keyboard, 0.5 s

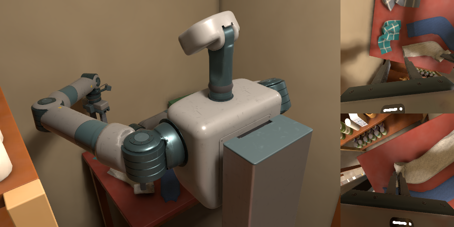R -187 932 981, 1 99 -15, -6 15 99, 8. L -387 769 1200, 0 100 0, 83 0 -56, 52. Base. Camera 980, -4 50 86, 100 7 0

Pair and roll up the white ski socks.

R> r4 w2 k2 x3
